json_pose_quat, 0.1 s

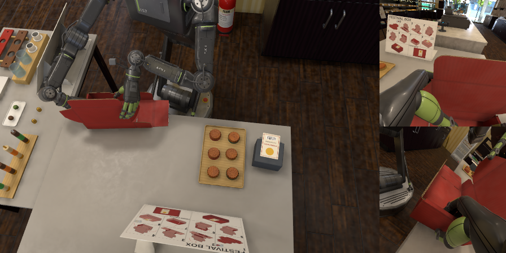R 520 -198 807, -4 8 -100, -38 92 9, 22, tips 15 32 123, 21 68 125, 4 69 125, -12 72 121, -28 67 109. L 503 9 973, 46 -47 -75, -71 -71 2, 93, tips 15 7 124, 20 -100 125, 4 -101 125, -12 -102 122, -27 -99 105. Base. Camera 917 570 2011, -38 -21 -90, -40 91 -4
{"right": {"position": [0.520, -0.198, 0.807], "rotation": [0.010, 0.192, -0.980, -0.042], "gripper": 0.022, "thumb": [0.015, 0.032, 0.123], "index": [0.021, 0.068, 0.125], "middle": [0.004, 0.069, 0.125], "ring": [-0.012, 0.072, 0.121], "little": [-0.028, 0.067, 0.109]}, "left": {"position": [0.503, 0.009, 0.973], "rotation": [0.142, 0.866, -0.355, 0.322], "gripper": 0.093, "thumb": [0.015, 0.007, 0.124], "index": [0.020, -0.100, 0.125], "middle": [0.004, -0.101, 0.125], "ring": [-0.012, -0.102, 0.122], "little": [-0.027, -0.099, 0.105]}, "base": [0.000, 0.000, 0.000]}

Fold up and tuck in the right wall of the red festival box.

{"right": {"position": [0.521, -0.200, 0.808], "rotation": [0.009, 0.192, -0.980, -0.056], "gripper": 0.005, "thumb": [0.017, 0.047, 0.118], "index": [0.020, 0.056, 0.122], "middle": [0.004, 0.062, 0.123], "ring": [-0.012, 0.070, 0.121], "little": [-0.028, 0.066, 0.109]}, "left": {"position": [0.503, 0.010, 0.973], "thumb": [0.015, 0.008, 0.125], "middle": [0.004, -0.102, 0.125], "little": [-0.028, -0.101, 0.104]}}
